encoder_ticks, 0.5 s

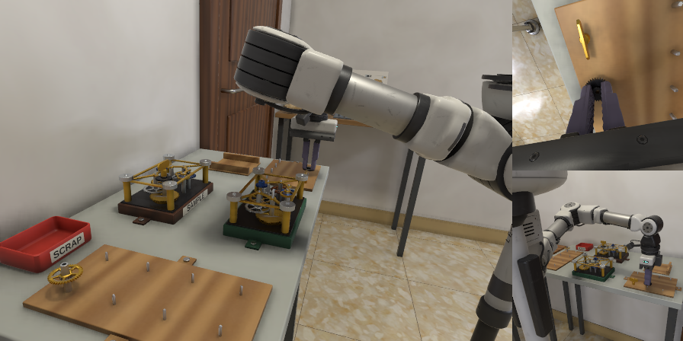R joints -15 106 88 116 75 85 -10, 553 -304 40, 0 0 -100, 100 -1 0, 11. Torso joints 525. Base. Camera 470 513 294, 25 -91 -33, -96 -29 6
1877,3255,3050,3364,2899,3014,1935,11,525,0,0,2048

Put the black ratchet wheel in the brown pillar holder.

1878,3249,3059,3367,2909,3007,1933,9,525,0,0,2048
